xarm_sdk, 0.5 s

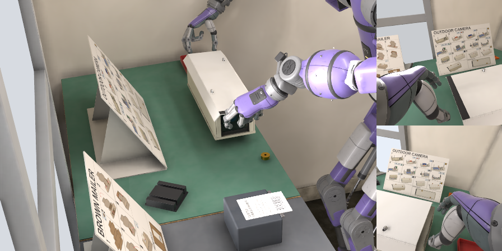R 478 -316 108, 7 40 -92, 99 -11 2, 66, tips 15 6 124, 24 87 126, 7 87 126, -10 40 66. L 483 141 96, 6 -44 -90, -100 -10 -1, 66, tips 14 -6 124, 24 -87 126, 6 -87 126, -10 -40 66. Base. Camera 908 1471 959, -17 -83 -53, -97 24 -6
right.set_servo_cartesian([478.0, -316.0, 108.1, 178.5, -23.7, 84.2])
right.set_gripper_position(585)
right.move_thumb(14.8, 6.0, 124.4)
right.move_index(23.5, 87.2, 125.8)
right.move_middle(6.5, 86.9, 125.6)
right.move_ring(-10.0, 40.5, 65.6)
left.set_servo_cartesian([483.0, 140.5, 96.1, -179.1, -26.4, -84.9])
left.set_gripper_position(585)
left.move_thumb(14.5, -6.3, 124.5)
left.move_index(23.6, -87.5, 125.9)
left.move_middle(6.4, -87.2, 125.6)
left.move_ring(-9.9, -40.4, 66.0)
base.move(0.0, 0.0, 0.0)

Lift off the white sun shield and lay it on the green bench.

right.set_servo_cartesian([477.9, -301.0, 106.9, 178.5, -23.7, 83.7])
right.set_gripper_position(586)
right.move_thumb(14.9, 5.9, 124.4)
right.move_index(23.5, 87.4, 125.8)
right.move_middle(6.5, 87.1, 125.6)
right.move_ring(-10.0, 40.8, 65.4)
left.set_servo_cartesian([483.1, 125.5, 96.2, -180.1, -26.8, -83.3])
left.set_gripper_position(586)
left.move_thumb(14.5, -6.1, 124.5)
left.move_index(23.6, -87.7, 125.9)
left.move_middle(6.3, -87.4, 125.7)
left.move_ring(-9.9, -40.4, 66.1)
base.move(0.1, -0.2, 0.0)
